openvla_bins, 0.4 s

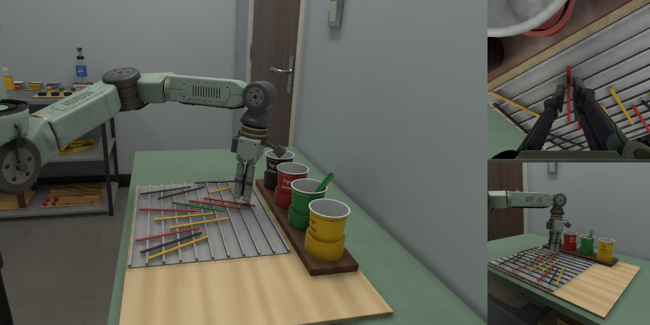R 0 74 952, -16 94 30, -25 26 -93, 13. Base. Camera 455, 4 -94 -35

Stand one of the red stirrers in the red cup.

126 140 132 128 128 128 27 128 128 128
